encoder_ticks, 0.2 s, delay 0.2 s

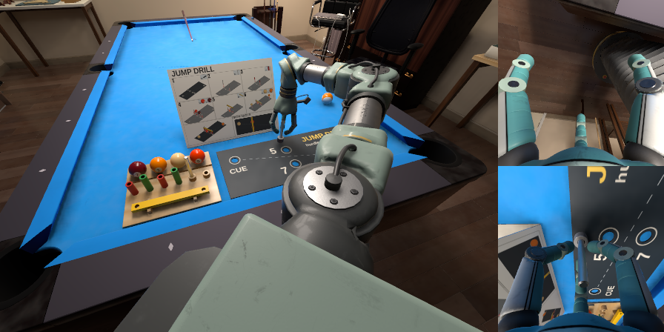R joints 83 96 -93 72 -115 99 17, 274 -714 64, -1 4 -100, -31 95 4, 24, tips 0 -20 147, 17 10 146, -18 10 146. L joints 117 52 -101 122 -106 110 -57, 396 238 225, 0 0 -100, 0 -100 0, 142, tips 0 82 147, 71 -41 147, -71 -41 147. Torso joints 285. Base. Head -60 47. Camera 63 -71 555, 34 -59 -73, -87 -50 0
2988,3135,995,2867,743,3170,2247,24,0,-20,147,17,10,146,-18,10,146,3379,2641,896,3434,839,3297,1396,142,0,82,147,71,-41,147,-71,-41,147,285,0,0,2048,1364,2582

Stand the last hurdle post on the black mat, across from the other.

2999,3144,1096,2877,639,3316,2187,25,0,-20,146,18,10,146,-18,10,146,3379,2641,896,3435,839,3297,1396,142,0,82,147,71,-41,147,-71,-41,147,285,0,0,2048,1364,2582
